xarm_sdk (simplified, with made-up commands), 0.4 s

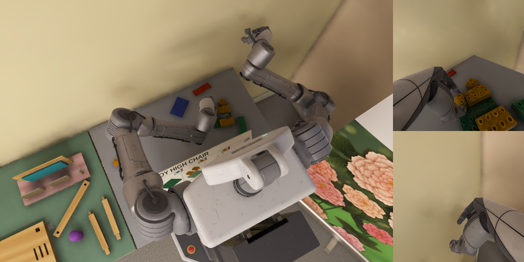R 601 -398 303, 67 12 -73, 17 -98 -1, 26, tips 14 21 134, 16 80 135, 7 47 80, -11 43 71. L 454 -180 30, -7 -30 -95, -97 24 -1, 14, tips 15 -28 133, 17 -69 135, 7 -48 68, -11 -46 61. Base. Camera 16 186 1335, 28 -18 -94, -45 -89 4
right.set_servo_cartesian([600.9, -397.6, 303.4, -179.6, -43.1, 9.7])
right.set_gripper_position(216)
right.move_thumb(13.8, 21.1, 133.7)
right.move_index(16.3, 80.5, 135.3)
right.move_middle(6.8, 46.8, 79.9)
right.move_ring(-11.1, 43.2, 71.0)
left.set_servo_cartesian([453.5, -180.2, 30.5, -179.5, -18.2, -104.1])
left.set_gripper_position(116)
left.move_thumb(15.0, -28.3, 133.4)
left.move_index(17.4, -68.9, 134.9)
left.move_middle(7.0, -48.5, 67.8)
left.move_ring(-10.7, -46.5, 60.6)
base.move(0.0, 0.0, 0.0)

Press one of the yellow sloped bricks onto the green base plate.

right.set_servo_cartesian([601.8, -398.6, 303.1, -179.6, -43.1, 9.7])
right.set_gripper_position(214)
right.move_thumb(13.6, 21.3, 133.7)
right.move_index(16.2, 80.3, 135.3)
right.move_middle(6.8, 46.9, 80.1)
right.move_ring(-11.1, 43.1, 71.0)
left.set_servo_cartesian([452.5, -181.1, 37.7, -179.7, -17.9, -104.1])
left.set_gripper_position(0)
left.move_thumb(19.0, -66.5, 118.4)
left.move_index(23.7, -31.9, 117.3)
left.move_middle(6.9, -48.2, 67.9)
left.move_ring(-10.6, -46.5, 60.6)
base.move(-0.2, 0.0, 0.0)
